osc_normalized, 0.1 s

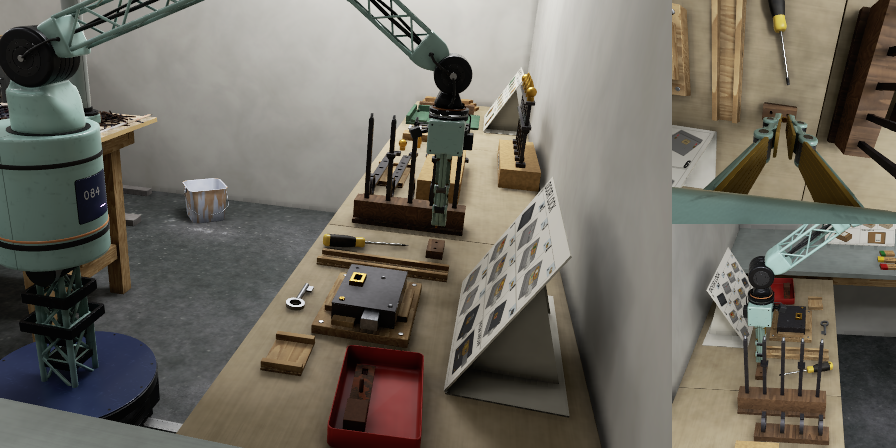R 1020 98 855, 1 0 -100, 0 100 0, 10. Base. Camera 1087 -1349 1362, -20 91 -35, 97 23 4

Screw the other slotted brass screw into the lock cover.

[-0.059, -0.119, 0.040, 0.000, 0.000, 0.000, 1.00, 0.000, 0.000, 0.000]
